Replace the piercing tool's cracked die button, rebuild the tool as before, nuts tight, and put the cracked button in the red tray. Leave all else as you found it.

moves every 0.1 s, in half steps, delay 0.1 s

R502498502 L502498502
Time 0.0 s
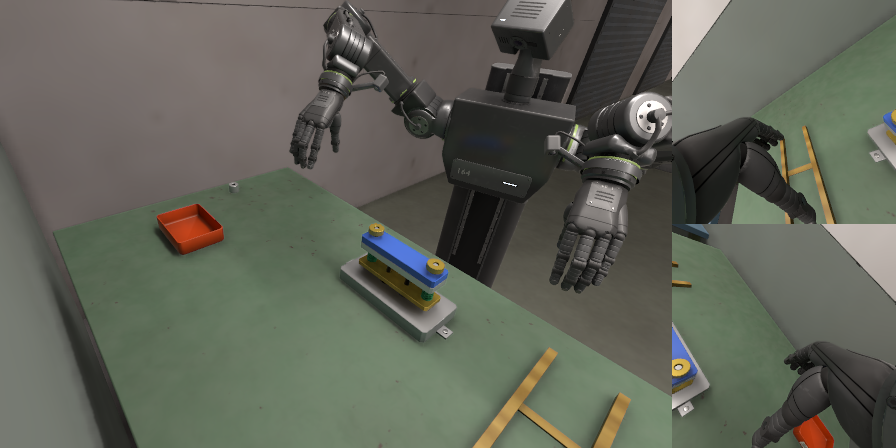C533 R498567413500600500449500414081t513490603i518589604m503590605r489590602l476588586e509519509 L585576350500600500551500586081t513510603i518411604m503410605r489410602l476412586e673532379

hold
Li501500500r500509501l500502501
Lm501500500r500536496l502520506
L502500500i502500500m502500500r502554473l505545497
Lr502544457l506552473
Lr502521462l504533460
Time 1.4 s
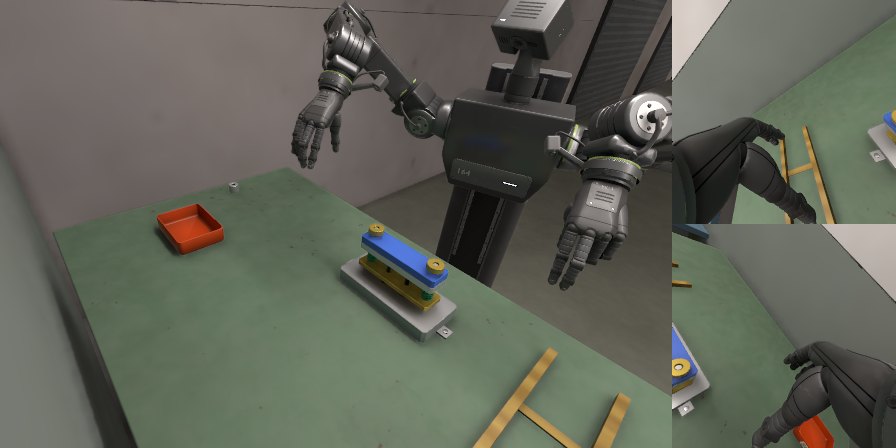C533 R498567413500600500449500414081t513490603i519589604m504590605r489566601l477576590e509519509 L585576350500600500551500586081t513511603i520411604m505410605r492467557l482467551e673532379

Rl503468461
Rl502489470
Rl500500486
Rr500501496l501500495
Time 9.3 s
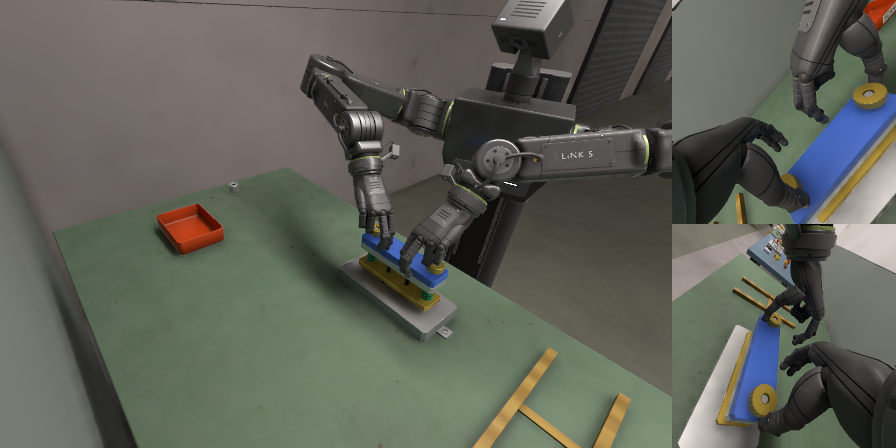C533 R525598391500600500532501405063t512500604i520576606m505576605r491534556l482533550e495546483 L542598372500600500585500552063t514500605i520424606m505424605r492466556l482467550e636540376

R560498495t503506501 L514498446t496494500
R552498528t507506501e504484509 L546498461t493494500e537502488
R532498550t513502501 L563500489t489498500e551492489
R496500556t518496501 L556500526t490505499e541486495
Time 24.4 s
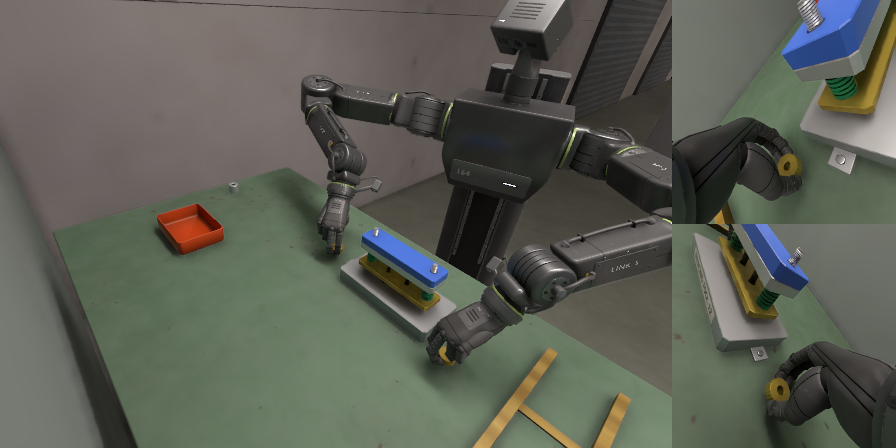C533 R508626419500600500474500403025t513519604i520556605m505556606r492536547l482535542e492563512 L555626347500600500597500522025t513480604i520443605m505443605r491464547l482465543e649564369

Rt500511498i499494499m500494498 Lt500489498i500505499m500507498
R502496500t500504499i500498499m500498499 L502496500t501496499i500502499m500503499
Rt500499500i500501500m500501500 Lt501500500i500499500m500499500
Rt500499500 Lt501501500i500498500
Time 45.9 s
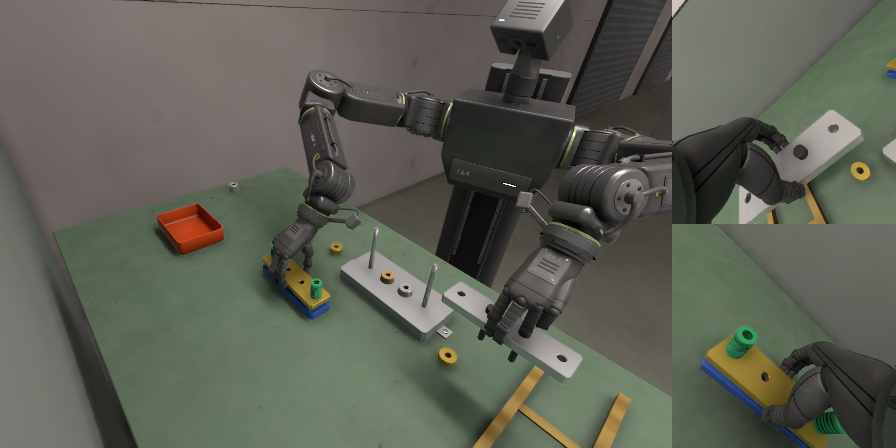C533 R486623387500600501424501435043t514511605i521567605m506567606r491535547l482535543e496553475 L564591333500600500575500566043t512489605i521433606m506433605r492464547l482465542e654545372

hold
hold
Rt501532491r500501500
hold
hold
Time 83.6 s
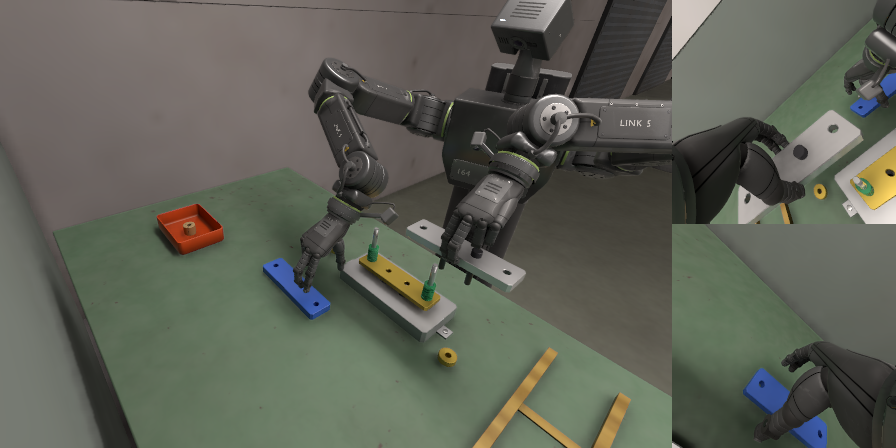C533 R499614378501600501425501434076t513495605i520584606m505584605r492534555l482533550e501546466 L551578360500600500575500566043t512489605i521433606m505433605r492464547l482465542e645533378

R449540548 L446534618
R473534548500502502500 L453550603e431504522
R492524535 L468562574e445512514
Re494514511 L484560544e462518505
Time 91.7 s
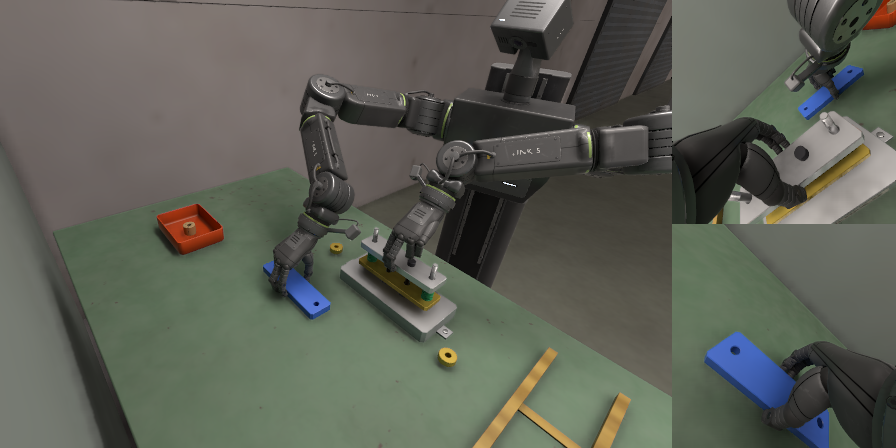C533 R487627387500600501424501435046t512509605i520568606m505567606r492534555l482533550e496556473 L538606385500600502574499568050t512493605i521430606m506430606r492464547l482465542e627540380

Rt502531492i499488497m500486495 L517436475500516500500r500501504l500501503
Rt503534491i499485497m500483495r500500498 L528438446500524502500t500499500r500500504
Rt503536489i499482496m500480494r500500498l501500498 L540446422500526502500r500501504l501501502
Rt503535489r500500498 L548466401500526502500t500499500r500501504l501501503
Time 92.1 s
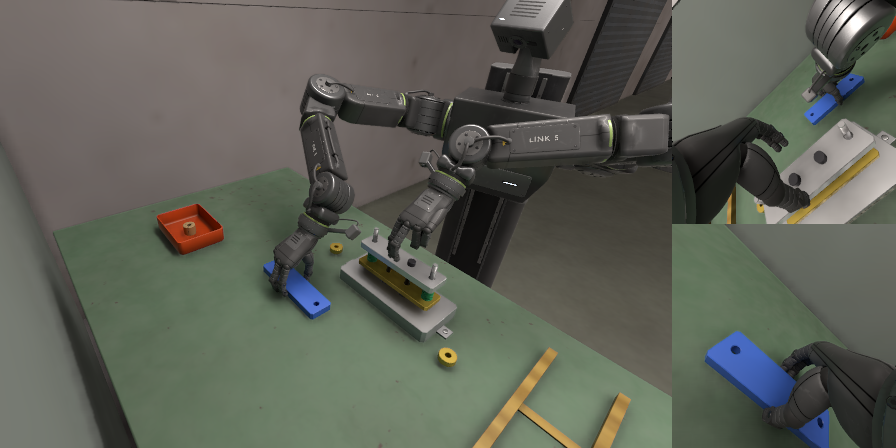C533 R487628387500600501424501435044t513511605i520567605m505567605r492534553l482533548e496556473 L540596382500600502578499562060t513497605i520425606m506425606r492465551l481466546e632537379

Rr500500498l500500498 L552488392500526500500
R504498501r500500498l500500498 L552516392498526500500e558544472
R504496501 L551538395498526500500l500500501e549550474
R504488501r500500498l500500498 L545564407498526500500
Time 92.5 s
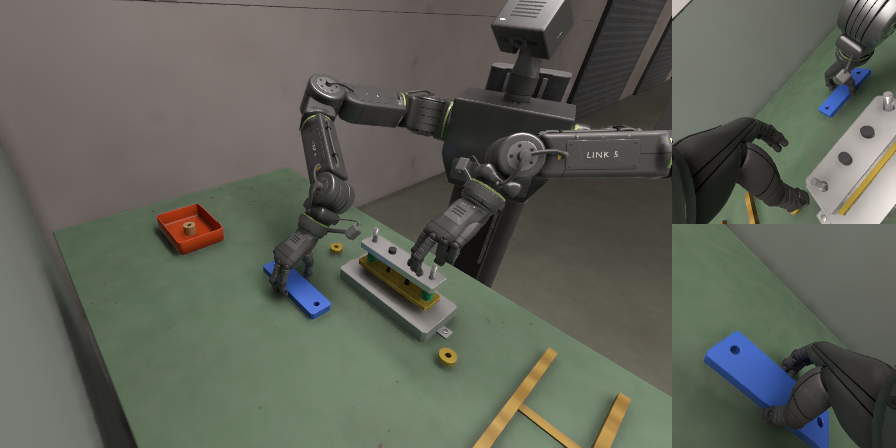C533 R487628387500600501424501435043t513511605i520567605m506567605r492534551l483533546e496556473 L547592367499600502586499551059t513497605i520425606m506425606r492466555l482468549e644542374

R504474501 L540584422498526500500
R510444500 L531600443498526502500
R520412502r500501498l500501499e504462509 L523604461498526502500
R542390502e509450508 L516594480498524502500
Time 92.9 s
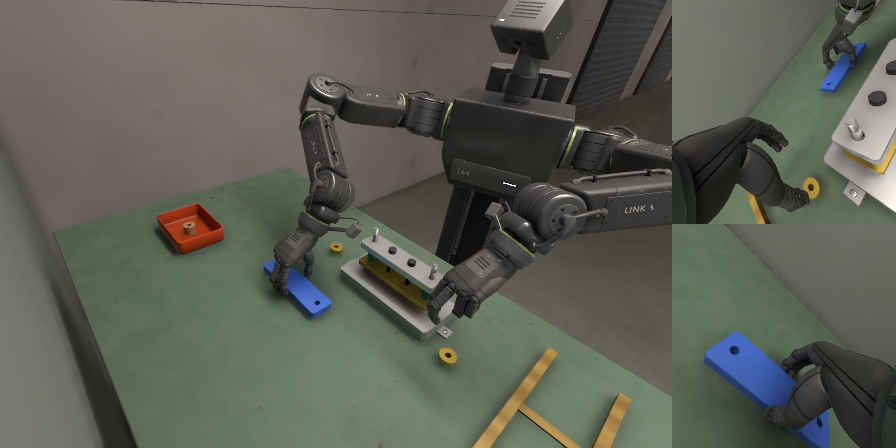C533 R487625387500600501424501435043t513511605i521567605m506567606r492534549l482533544e496555474 L554606350500600501594499535059t513497605i520425606m506425606r492466555l482468550e650553370

R565378501e514444502 L512576492498520500500
R586384499500498500500e519444493 L507548497498514500500
R600394500e525444484
R610412499e529448475 L502506502
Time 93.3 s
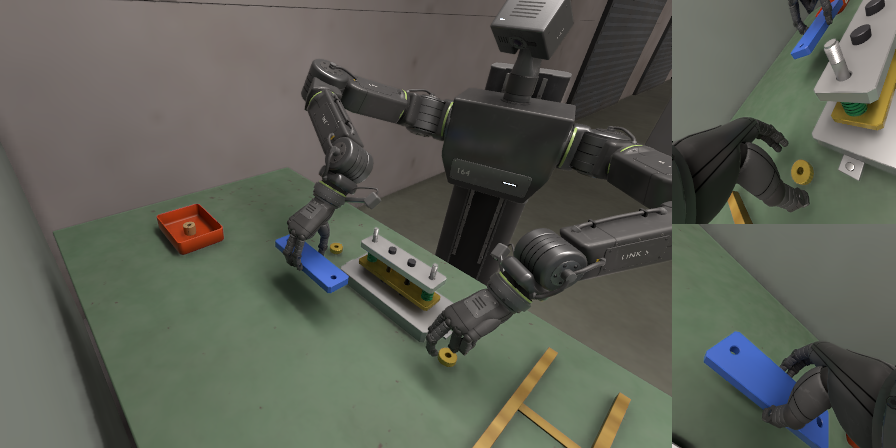C533 R496608387500600500424500435043t513511605i521567605m506567606r492535548l482534544e497546475 L556620347500600501597500523059t513497605i520425606m506425606r492466555l482468550e650562369

R618422499e538440468
R624434498500498500500e552430461
R628444499e565420457
R628458499e569426456
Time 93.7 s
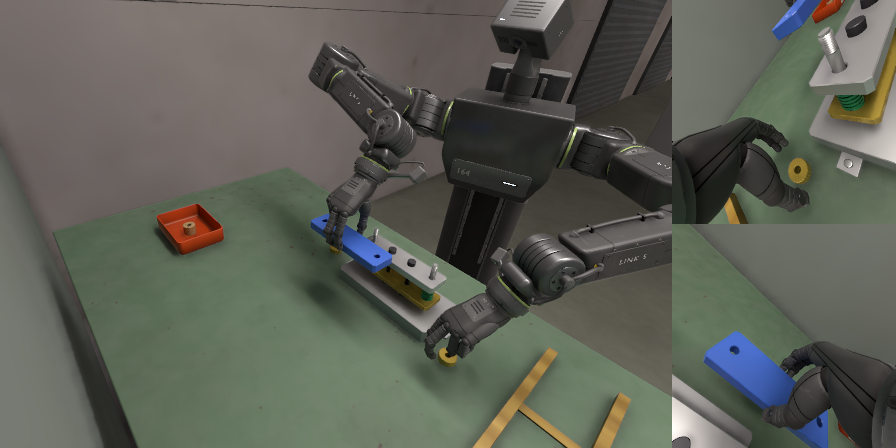C533 R514595386500600501424500435043t513511605i521567605m506567606r492535548l482534544e503536471 L555621347500600500598500522059t513497605i520425606m506425606r492466555l482468550e650563369

R620472501e573432456
R593492501e560454462
R565508501e542476469
R534510502e520494479
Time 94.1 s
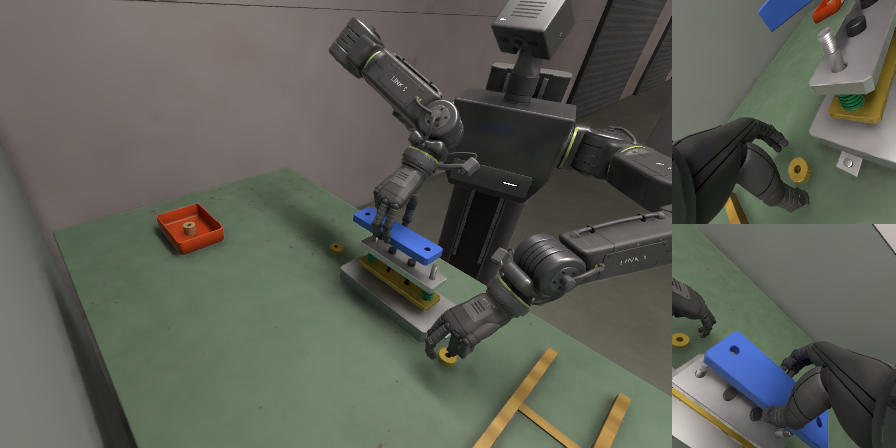C533 R534591385500600501425500434043t513511605i521567605m506567606r492535548l482534544e515524464 L556621347500600500598500522059t513497605i520425606m506425606r492466555l482468550e650563369

Re508500489
R504498503
hold
hold
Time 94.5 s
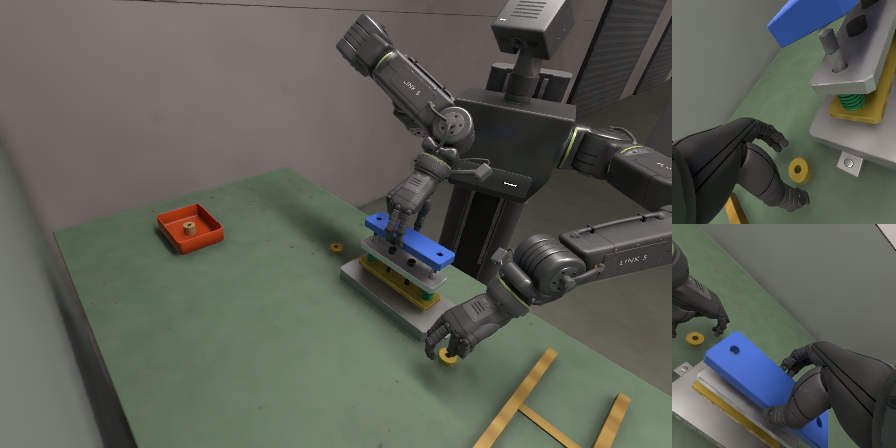C533 R538593385500600501425501434043t513511605i521567605m506567606r492535548l482534544e517523462 L556621346500600500598500522059t513497605i520425606m506425606r492466555l482468550e650563369

hold
Rt504535489r500501499l500501499
L501498504
R499494504
L499498506
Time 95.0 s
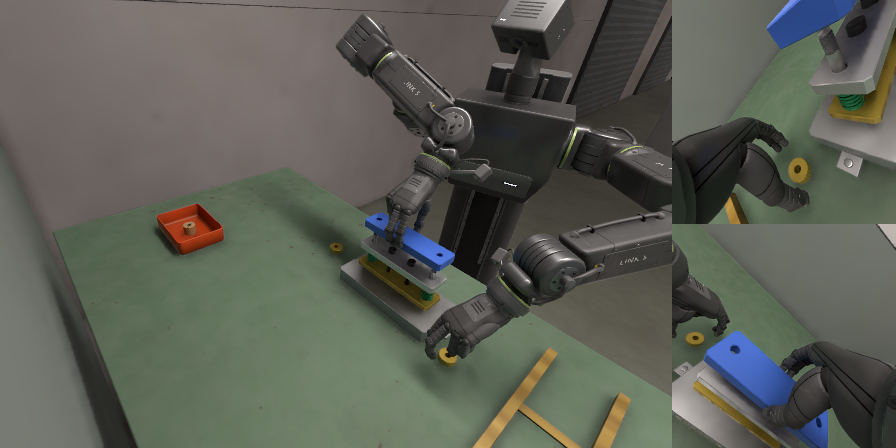C533 R538593385500600501425501434043t514511605i521567605m506567606r492536547l482535543e517524462 L556621347500600500598500522059t513497605i520425606m506425606r492466555l482468550e650563369

L499498504
R501492504
hold
hold
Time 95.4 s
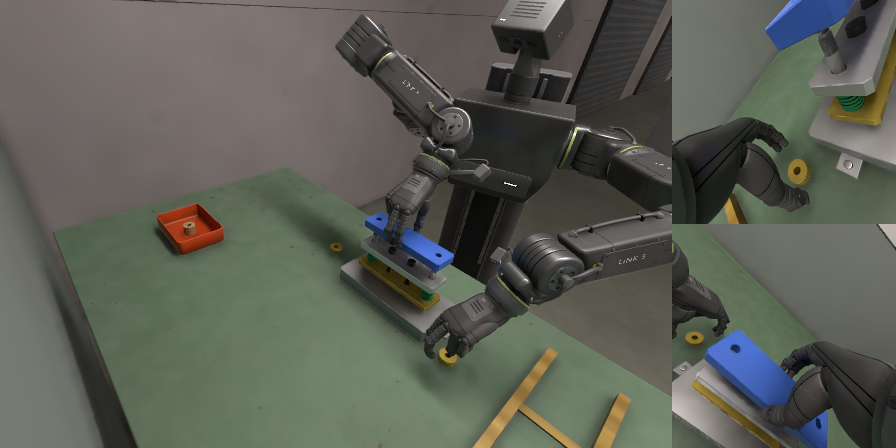C533 R538593385500600501425501434043t515511605i521567605m506566606r492536547l482535543e517524462 L555621347500600500598500522059t513497605i520425606m506425606r492466555l482468550e650563369

R502492502500498500500
R501494504502494500500
R501496504
R501500504
R501504504
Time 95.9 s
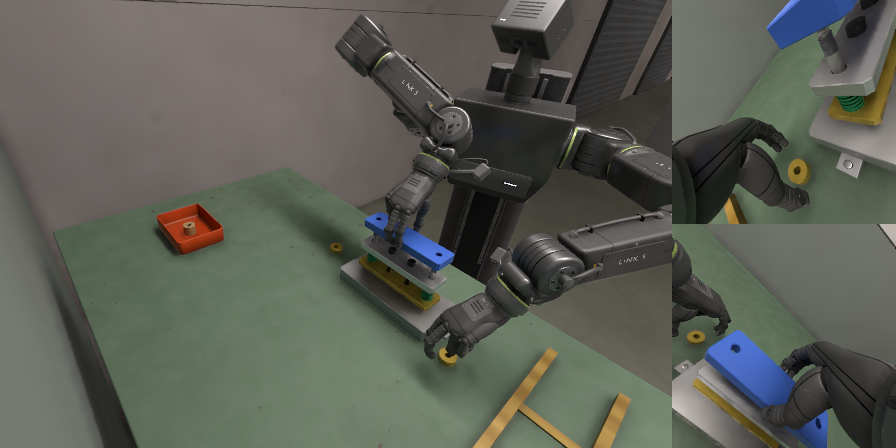C533 R538593386500600502426501432043t515511605i521567605m506566606r492536547l482535543e516524462 L555621347500600500598500522059t513497605i520425606m506425606r492466555l482468550e650563369

R501506504
R502508502
R502508502t501535489
R502508502
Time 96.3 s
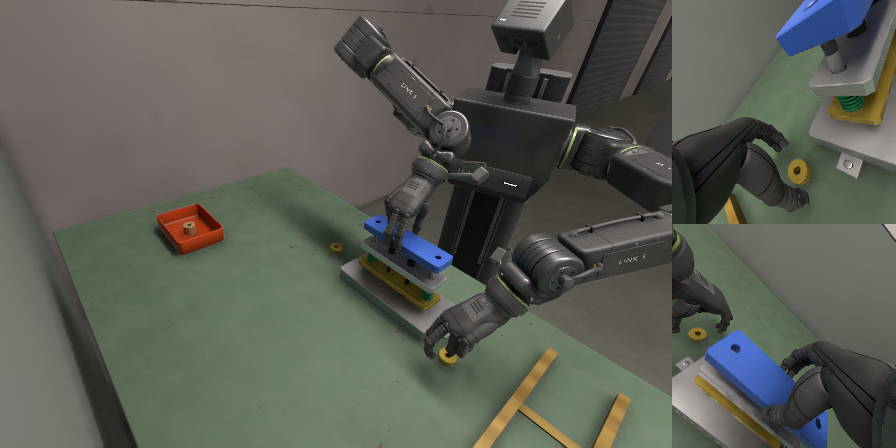C533 R538595386500600502427501432043t515511605i521567605m506566606r492536547l482535543e516525462 L555621347500600500598500522059t513497605i520425606m506425606r492466555l482468550e650563369

R502508502
R502508502
R502506502
R501506504
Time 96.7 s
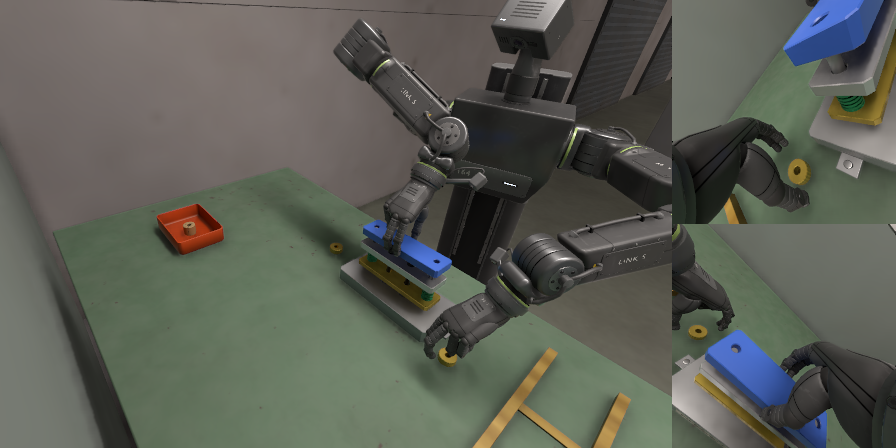C533 R538598386500600502426501432043t514511605i521567605m506566606r492536547l482535543e516526461 L555621347500600500598500522059t513497605i520425606m506425606r492466555l482468550e650563369

R501506504
R501508504
R502508502
R502508502
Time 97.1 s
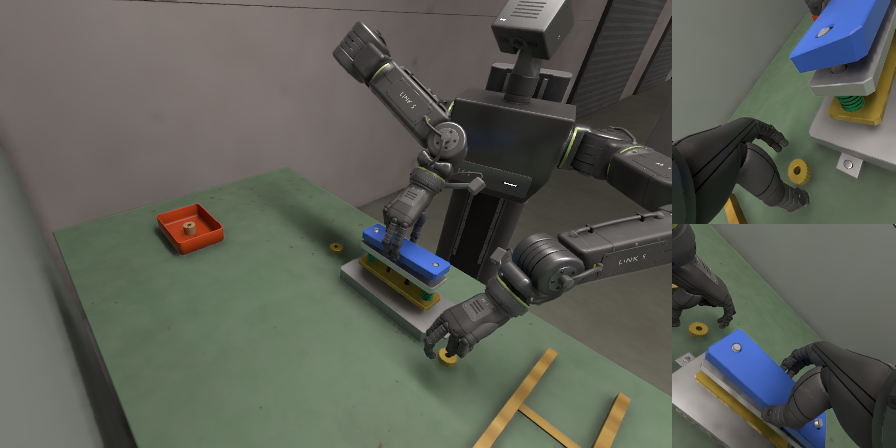C533 R538600386500600502426501432043t514511605i521567605m506567606r492536547l482535543e516527460 L555621347500600500598500522059t513497605i520425606m506425606r492466555l482468550e650563369

R502508502e503504492
R502504502e503502494
R501500504e503500496
Re500502498
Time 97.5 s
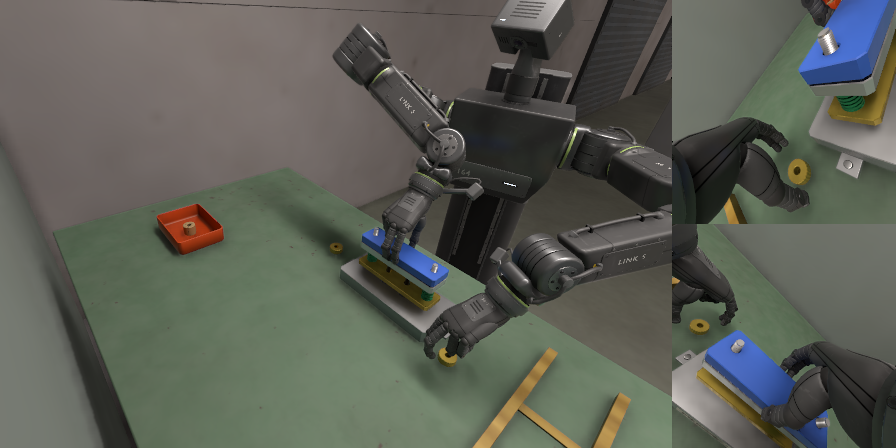C533 R538602386500600502426501432043t514511605i521567605m506567606r492536547l482535543e516527459 L555621347500600500598500522059t513497605i520425606m506425606r492466555l482468550e650563369

hold
R502494502
hold
R502498502t500527494i499487498m499485496
Rt500510499i500496500m500495499
R502496502t500499500i500501500m500501500
Rt500499500i500501500m500501500
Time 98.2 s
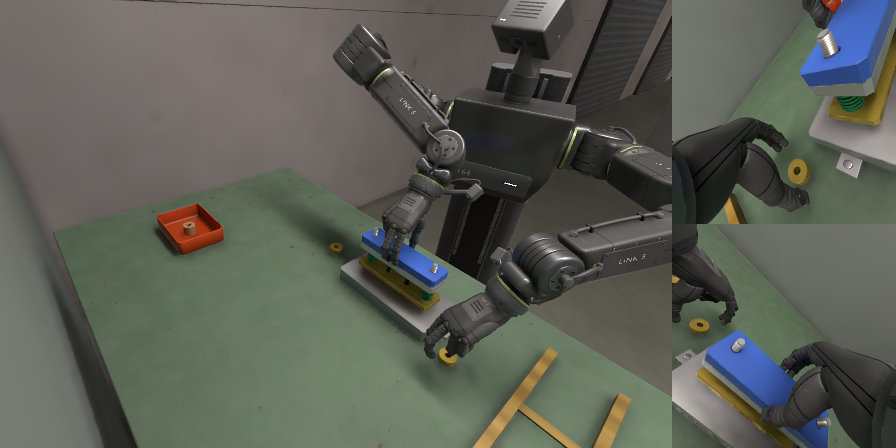C533 R538603386500600502426501432045t514510605i521568606m506567606r492536547l482535543e516528459 L555621347500600500598500522059t513497605i520425606m506425606r492466555l482468550e650563369

Rt500498500i500502500m500502500
Rt500498500i500502500m500502500
R502496502t500494500i500505500m500505500r500499501l500500501
R502484502t499493500i499507500m500507500r500498503l501498502
R499468506500498500500t499496500i499505500m500504500r500499505l500499503
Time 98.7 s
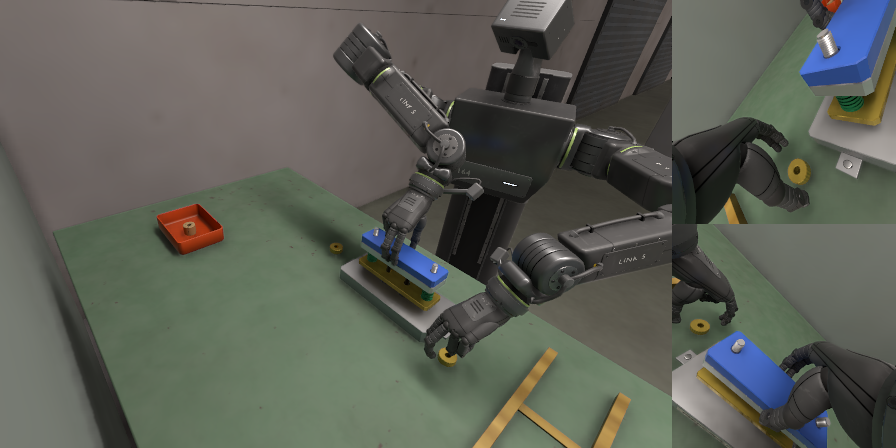C533 R538602386500600502427501432052t514506605i521571606m506571606r492536547l482535543e516528459 L555621347500600500598500522059t513497605i520425606m506425606r492466555l482468550e649563369

R489456516500490500500t499500500i499501500 L502498502
R476452532500482500500r500500502l500500505e473484558
R454456555500474500500r500500503e454492587
R436464576500472500500e441504613
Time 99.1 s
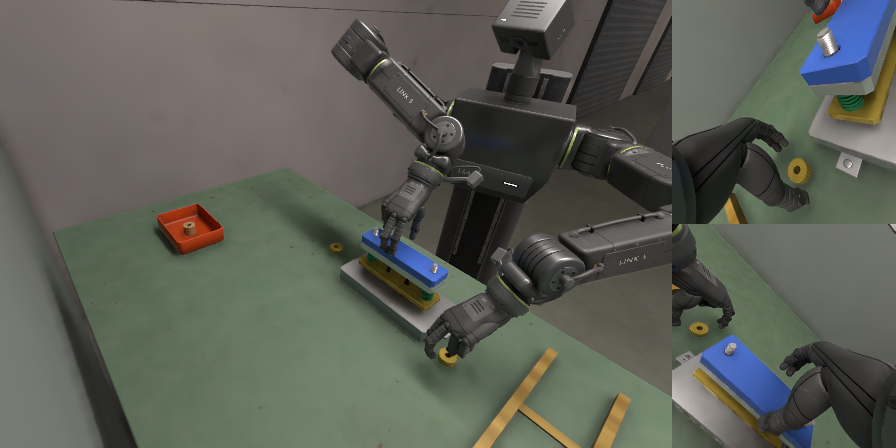C533 R537596388500600502430501429060t513503605i520575606m506575606r492534552l482533546e514525464 L556621347500600500598500522059t513497605i520425606m506425606r492466555l482468550e650563369

R423480590500472500500e430528630
R420496595500472500500r500500502e423560634
R422518594500472500500e423592633
R423538590500472500500e434608628
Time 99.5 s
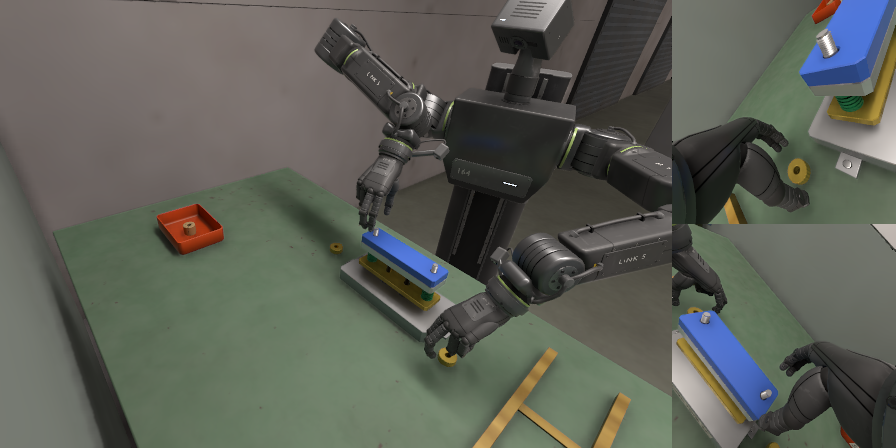C533 R525592401500600501442501418059t513503605i520575606m506575606r492534554l482533549e503529485 L555621347500600500598500522059t513497605i520425606m506425606r492466555l482468550e650563369

R431564581500472500500e451616615
R441582569500472500500e468612600
R458600553500472500500e481606574
R471606537500474500500
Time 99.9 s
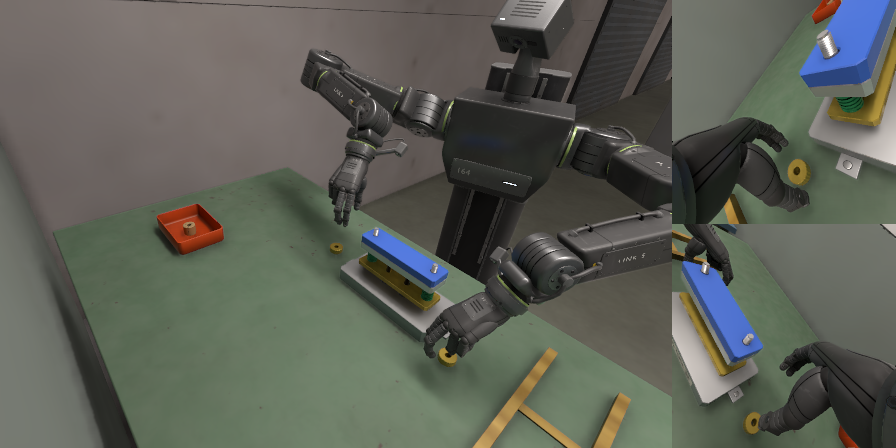C533 R513601415500600500457500410059t513503605i520575606m506575606r492534555l482533549e493548506 L555621347500600500598500522059t513497605i520425606m506425606r492466555l482468550e649563369

R484596523500474500500
R494578513500478500500
R499548506500484500500
R502524502
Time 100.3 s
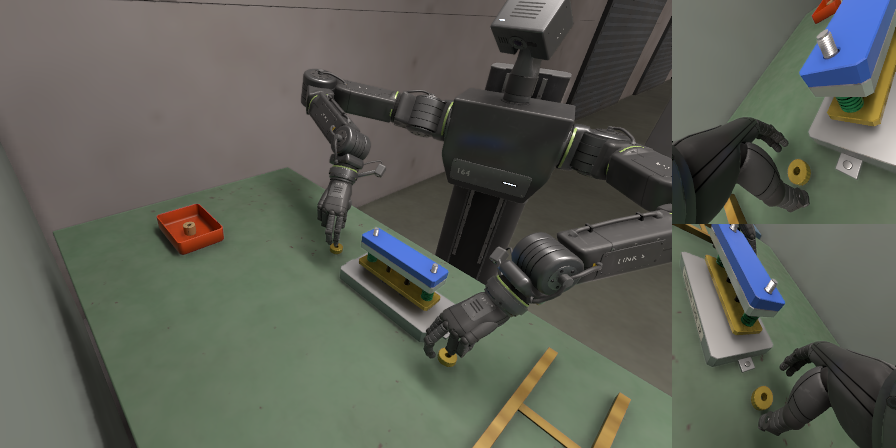C533 R508618420500600500471500404059t513503605i520575606m506575606r492534555l482533549e492559513 L555621347500600500598500522059t513497605i520425606m506425606r492466555l482468550e649563369

hold
hold
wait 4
R502498498
hold
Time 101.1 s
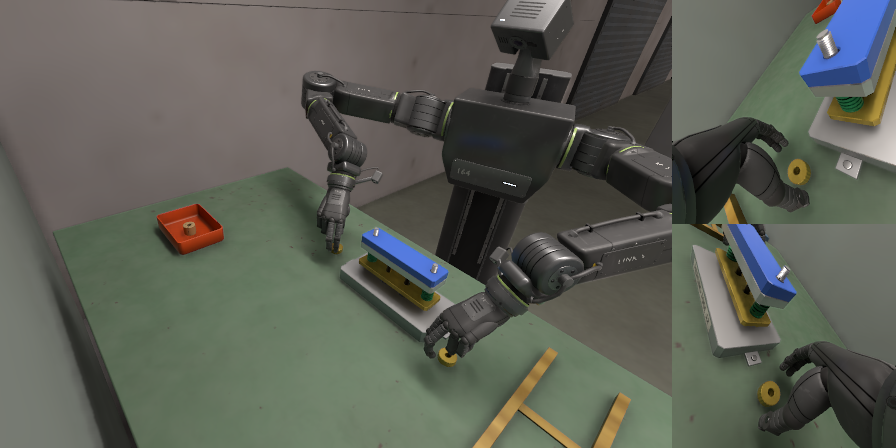C533 R508621420500600500474500403059t513503605i520575606m506575606r492534555l482533549e492560513 L555621347500600500598500522059t513497605i520425606m506425606r492466555l482468550e649563369

hold
hold
hold
R502512502t500504500i500496500m499494500 L504514501t500495500i500503500m499506500
R502524502t500510500i500490500m499489500 L504526501t500490500i500509500m499511500
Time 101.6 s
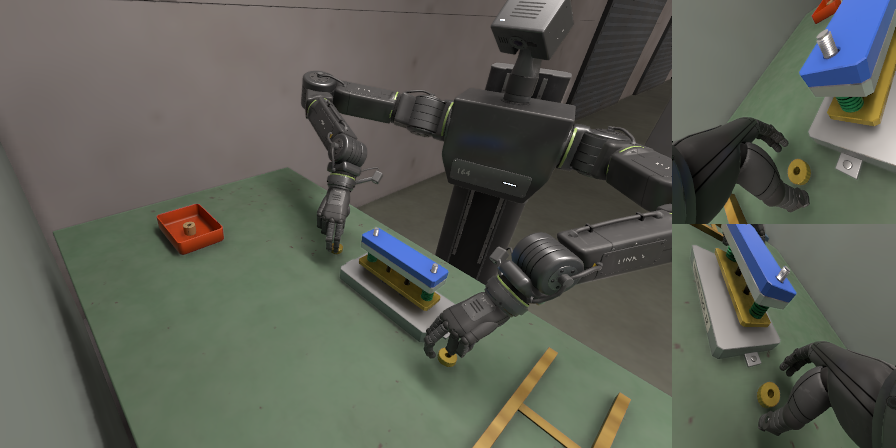C533 R508621420500600500474500403059t513503605i520575606m506575606r492534555l482533549e492560513 L555621347500600500598500522059t513496605i520425606m506425606r492466555l482468550e649563369

R502530502t500510500i500489500m500488500 L504534501t500489500i500510500m500512500
R502526500t500510500i500489500m500487500 L502528502t500489500i500510500m500512500
R504516501t500510500i500488500m500487500 L502518502t500490500i500511500m500513500e492502501
R504508503t500510500i500487500m500486500 Lt500490500i500513500m500513500e494498501
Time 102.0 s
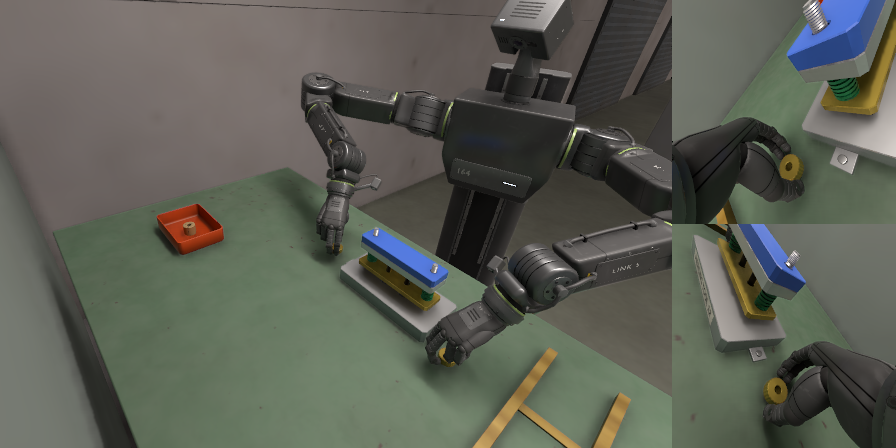C533 R508626420500600501474501403034t513515605i520562606m505560606r492534555l482533549e492562512 L555626347500600500598500522034t513484605i520437606m505439606r492466555l482468550e649565368

Rt500511499i500488499m500493499 Lt500492500i500514500m500506500
Rt500505499i500499499m500497498 L504500501t500495499i500501499m500502498
Rt500512496i499499498m500496496r500500498l501500499 Lt500488497i499500498m500504497r500500498l500499498
Rt501517495i499497498m500493496l501500498 Lt501483495i499502497m500506496l501500498
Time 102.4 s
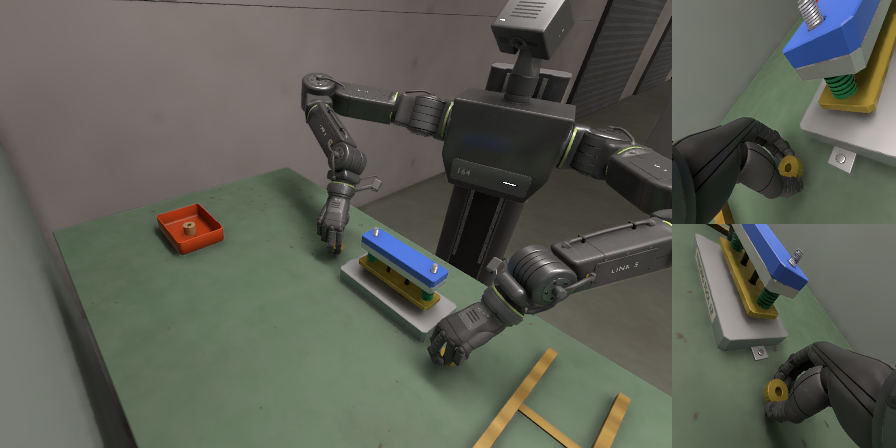C533 R508626420500600500474500403026t513517605i520555606m505555606r492534555l482533549e492562512 L555626347500600500598500522026t513483605i520444606m505444606r492466555l482468550e649565369

Ri499495498r500500497 Lt501488496m500506497r500500497l501500498
Ri499493499m499490497l500500498 Lt501487497i499508499m499510497l501500498
R502498500r500500498l500500498 Li499508499r500500498
R502496500t501513497m499491497r500500498 L502496500r500500498l500500498
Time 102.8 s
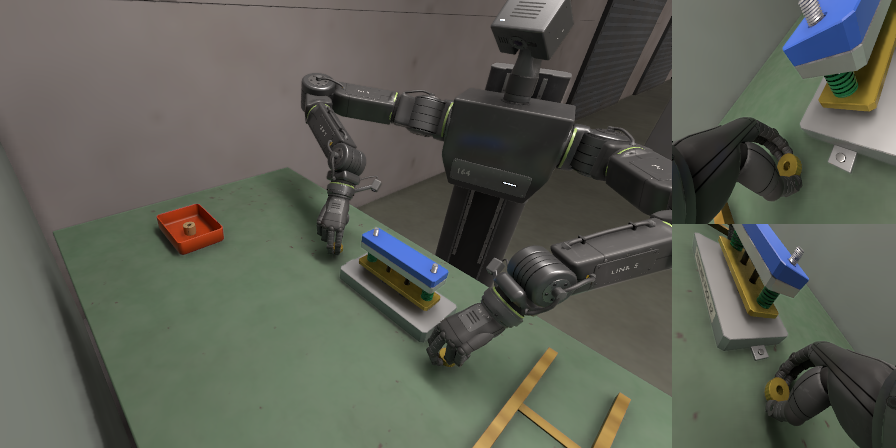C533 R508626420500600500474500403025t513519604i520556605m505556606r492534552l482533547e492562512 L556627347500600500598500522025t513481604i520444605m505443605r492466552l483467547e649565369

R502488500t501511498i499495498m500492497r500500498l500500498 L502488500
R502476500500498500500r499500498 L502474502t500487497i500504499m500507498r500500498l500500498
R504442499500486500500t500511498r499500498l500501498 L501444506500492502500r500500498
R509410494500474500500t500512498i500496499m500493498r500500498 L500414512500486502500r500500498l500499498
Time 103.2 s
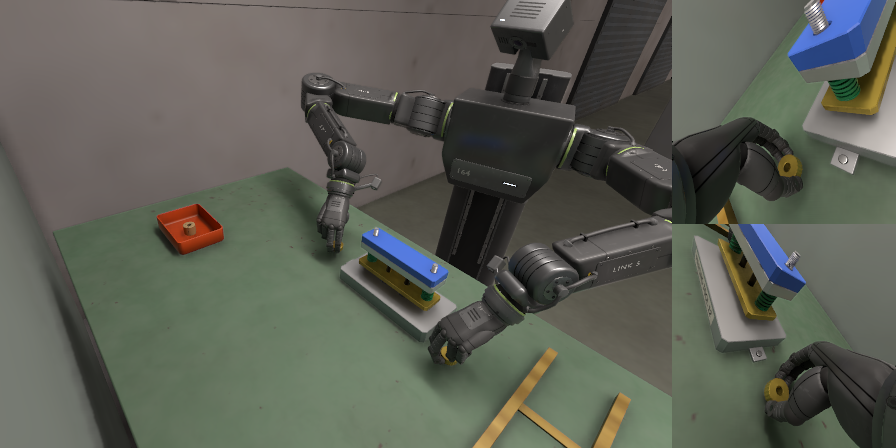C533 R508625420500600501475501403025t513518604i520556605m505555606r492534550l482533545e492562512 L555625347500600500598500522025t513482605i520445605m505444606r492467551l482467545e649564369

R520384481500464500500 L498386524500480500500r500499498
R530374469500460502500t500515497i500495499m500492497r500501499l500501499 L495374540500478500500e502422513
R545376451500458500500t500516497i499494499m500491497r500501499 L489376559500476500500t500485497i499505499m500509497l500499499e495416517
R558386437500458500500t501516496m499490496 L484388576500476500500t501484496i499506498r499499499e488416522
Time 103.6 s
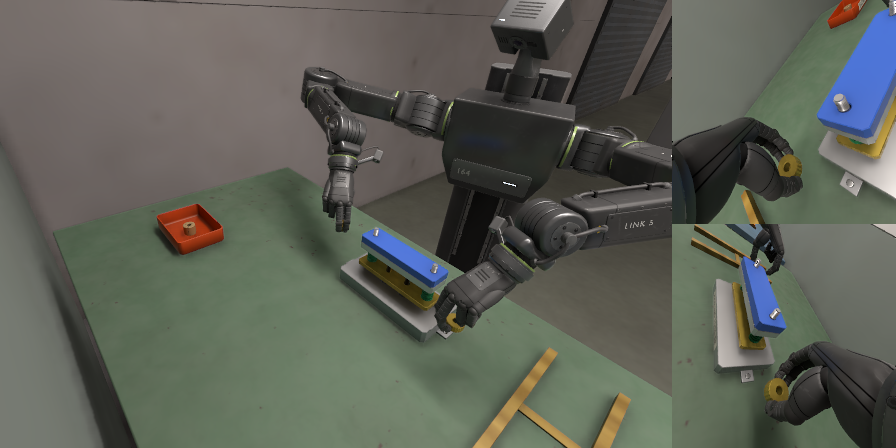C533 R511606416499600501495501400025t513518605i520556605m506556606r492535548l482535543e492557513 L555606351499600500594500533025t513481604i520444606m505444606r492466548l482466543e651555370

R570410425500458500500i499493498r500501499 L481410592500476500500t501483496i499507498m500510496
R575436422500458500500 L480434598500478500500l500499500
R565470432500460500500 L484468587500480500500r500499499
R547498452498466500500 L489496563500482500500
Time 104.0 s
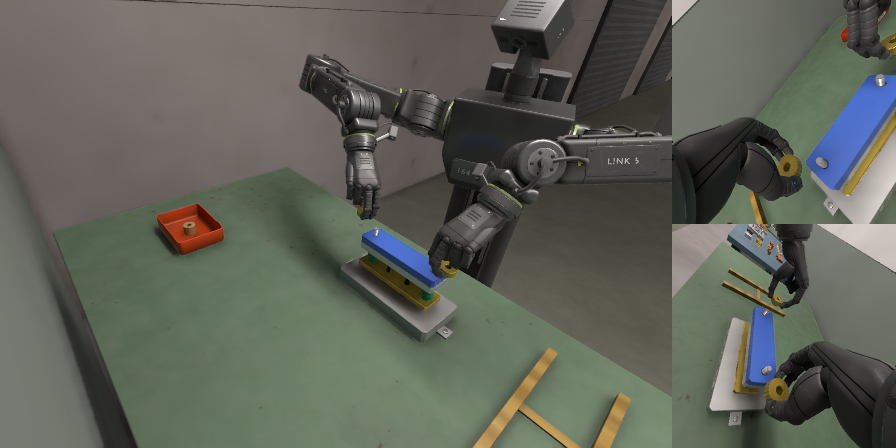C533 R522591404499600501519501402025t513518605i520555605m505555606r492536547l482535543e493547499 L551592366499600500589501546024t513481605i520445605m505444606r491465547l482465543e648542373

R527510472498478500500 L495508538502488500500
hold
hold
hold
